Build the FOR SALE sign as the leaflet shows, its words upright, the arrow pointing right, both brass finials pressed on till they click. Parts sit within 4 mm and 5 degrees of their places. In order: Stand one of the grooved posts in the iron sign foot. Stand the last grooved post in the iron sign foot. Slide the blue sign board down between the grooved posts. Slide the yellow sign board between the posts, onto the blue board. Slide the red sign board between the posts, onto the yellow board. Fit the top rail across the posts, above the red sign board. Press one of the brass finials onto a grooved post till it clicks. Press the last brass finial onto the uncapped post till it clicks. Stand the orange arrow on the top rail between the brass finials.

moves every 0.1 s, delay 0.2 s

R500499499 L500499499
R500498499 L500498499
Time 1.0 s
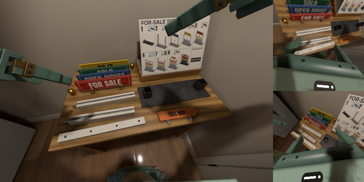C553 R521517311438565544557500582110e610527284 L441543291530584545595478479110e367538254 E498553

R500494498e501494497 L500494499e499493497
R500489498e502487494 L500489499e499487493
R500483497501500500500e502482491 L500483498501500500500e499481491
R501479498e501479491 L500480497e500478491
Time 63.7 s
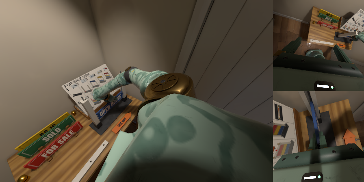C543 R452653386534579551584499446008e492567352 L392548207469584544555478580110e416539121 E430543

R500501500
R500501500499500500527
hold
R500500500
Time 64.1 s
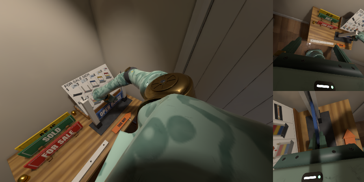C543 R452653386534579552584499446008e491567352 L392548207469584544555478580110e416540121 E430543

R500498500
hold
hold
hold
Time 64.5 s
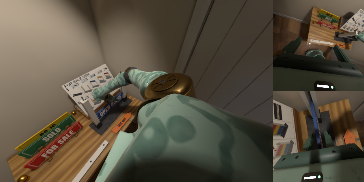C543 R452653386534579551584499446035e491567352 L392548207469584544555478580110e416539121 E430543

R501489500
R501477499e507485509
R503468498e511481511
R507466496e516481511
R521475487e524481512
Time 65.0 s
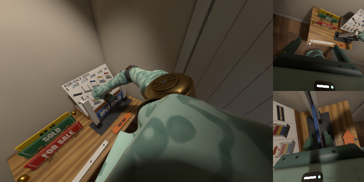C543 R452649386534579551584499446035e493564354 L392548207469584544555478580110e416539121 E430543

R535488478e531486511
R542496473
R543499470
R540505466
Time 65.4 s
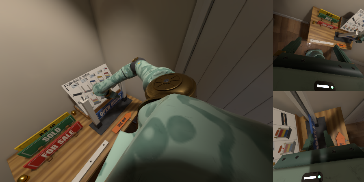C543 R460638381533579551584499446035e503557359 L392548207470584544555478580110e416539121 E430543

R535512463500500499500
R526520460
R519525459
R512527461
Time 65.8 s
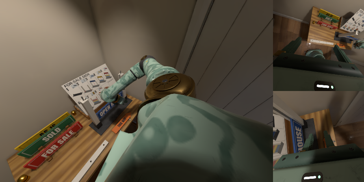C543 R476640367533579551585499447035e513555360 L392548207469584544555478580110e416539121 E430543

R508526466
R505521474
R504514482
R502507490
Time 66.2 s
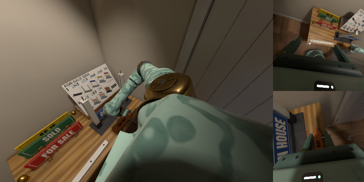C543 R482650352534579552585499447035e508563358 L392548207469584544555478580110e416539121 E430543

hold
hold
hold
R500500500
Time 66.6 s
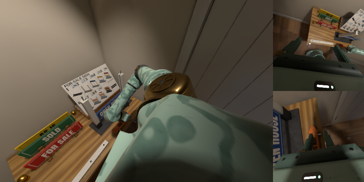C543 R483654347534579551584499447035e506566356 L392548207469584544555478580110e416539121 E430543

R497501497499499502500
R493504493498498503500
R487507487496496505500
R481510482494494508500
R475513475492491510500e498511495
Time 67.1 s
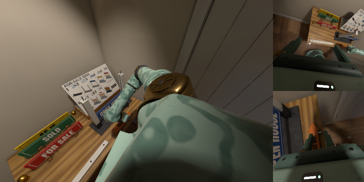C543 R480655345531581550585500448035e506566356 L392548207469584544555478580110e416539121 E430543

R470514468491490513500e499515493
R465513461489488515500e500518492
R459511453487486518500e501520490
R454508446486485520500e502522488
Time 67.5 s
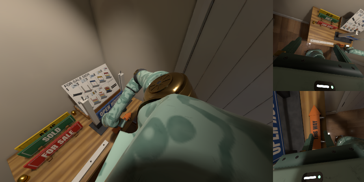C543 R470661333512590543591508459035e504571354 L392548207469584544555478580110e416539121 E430543

R451502439485483523500e503524486
R449495433484482525500e506526484
R449485430484481528500e509527483
R449474429484481531500e512528480
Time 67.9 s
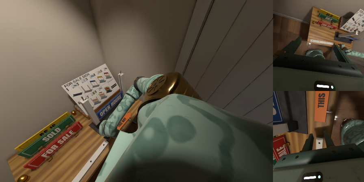C543 R453664314482595526593525473035e504580349 L392548207469584544555478580110e416539121 E430543

R452462430485481533500e515529478
R456451435488482535500e518529476
R462442443491484537500e521528473
R469434453494485538500e525526471
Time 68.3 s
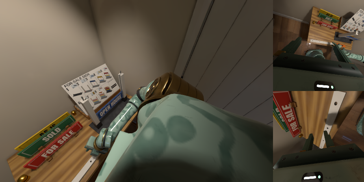C543 R430652281438578492578561489035e508591341 L392548207469584544555478580110e416539121 E430543

R478430465499488539500e529524469
R487430477504491539500e532522468
R495433486508493538500e534519466
R503440494513496535500e536516465
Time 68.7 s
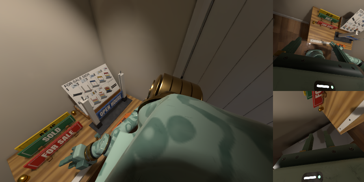C543 R418625263411536473538592496035e518602330 L392548207470584544555478580110e416539121 E430543

R510448500518498532500e538512463
R515460504522500529500e538508463
R519471507525501525500e538505462
R521483507528502520500e538502462
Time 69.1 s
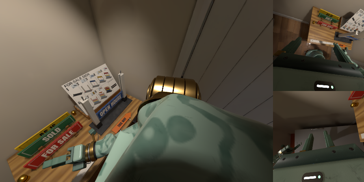C543 R419602261405497470491598517035e531609317 L392548207470584544555478580110e416539121 E430543

R522492507530503515500e536498463
R522503506530502510500e534494465
R522511506530502506500e531492467
R521518506529501502500e528491470
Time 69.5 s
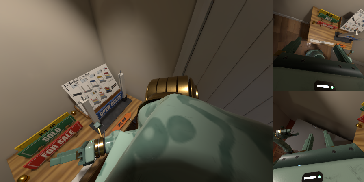C543 R427596264407484468469582549035e546609303 L392548207470584544555478580110e416539121 E430543

R521522507528500499500e525489474
R520525507525499497500e522488479
R520526507522499495500e519488482
R519525507519499494500e516490484
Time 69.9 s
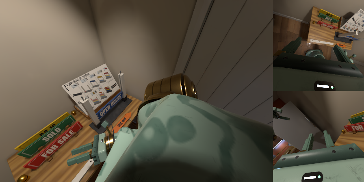C543 R437604267407496463466549580035e559605291 L392548207469584544555478580110e416539121 E430543

R517522507516499494500e514491486
R514518506513499495500e510492489
R511514504509499496500e508494492
R508509503505499497500e505496495
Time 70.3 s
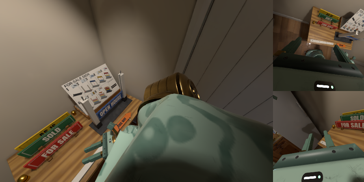C543 R444613270408513463468529590035e566601285 L392548207469584544555478580110e416539121 E430543

hold
R501501501501500500500
hold
hold
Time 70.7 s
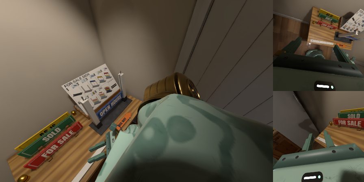C543 R447617271409518463468524592035e568599282 L392548207469584544555478580110e416539121 E430543

hold
B501500498
B505499491
B510498482
B515498472
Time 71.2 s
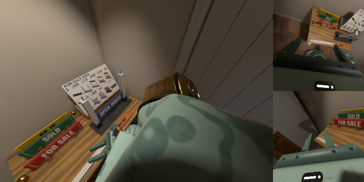C543 R447617271409518463468523592035e568599283 L392548207469584544555478580110e416539121 E430543

B519497463
B524496455
B528495449
B531494443
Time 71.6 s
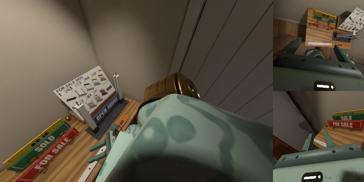C543 R447617271409518463468523592035e568599283 L392548207469584544555478580110e419539119 E430543

R499500500 B533494438
B534493435
B535493433
B536493432
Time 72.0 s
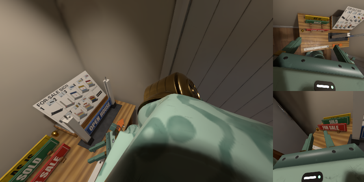C543 R447617271409518463468524592035e568599283 L392548207470584544555478580110e420539118 E430543

B535493433
B535493434
B533494438
B530495443
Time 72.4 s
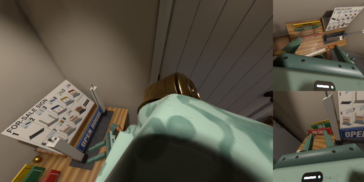C543 R447617271409518463468524592035e568599283 L392548207470584544555478580110e420539118 E430543

B527495449
B523496456
B519497464
B514497473
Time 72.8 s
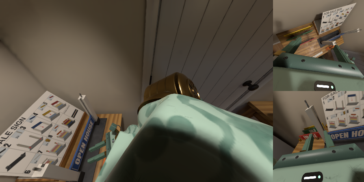C543 R447617271409518463468524592035e568599283 L392548207470584544555478580110e419539119 E430543

B510498482
B505499491
hold
hold
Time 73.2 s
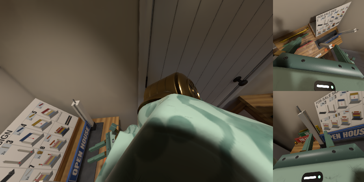C543 R447617271409518463468524592035e568599282 L392548207470584544555478580110e417539121 E430543

hold
hold
hold
hold
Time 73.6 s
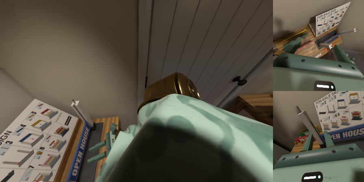C543 R447617271409518463468524592035e568599282 L392548207469584544555478580110e416539121 E430543

hold
E504500
E518502
E541506
E571510
